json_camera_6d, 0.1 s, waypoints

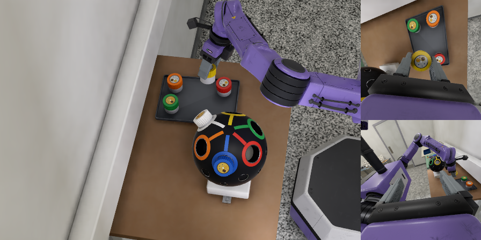R 332 -550 1655, -13 91 -40, -97 -2 26, 94. L 81 -148 1752, -23 62 75, 54 -56 63, 47. Base. Camera 1585, -9 -53 -85
{"right": {"position": [0.332, -0.550, 1.655], "rotation": [-0.226, -0.415, -0.881, -0.966, -0.021, 0.258], "gripper": 0.094}, "left": {"position": [0.081, -0.148, 1.752], "rotation": [-0.810, -0.548, 0.210, 0.540, -0.558, 0.630], "gripper": 0.047}, "base": [0.000, 0.000, 0.000]}

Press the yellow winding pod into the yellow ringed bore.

{"right": {"position": [0.333, -0.550, 1.655], "rotation": [-0.226, -0.414, -0.882, -0.966, -0.022, 0.258], "gripper": 0.094}, "left": {"position": [0.115, -0.135, 1.666], "rotation": [-0.791, -0.509, 0.339, 0.541, -0.325, 0.775], "gripper": 0.037}, "base": [0.000, 0.000, -0.001]}
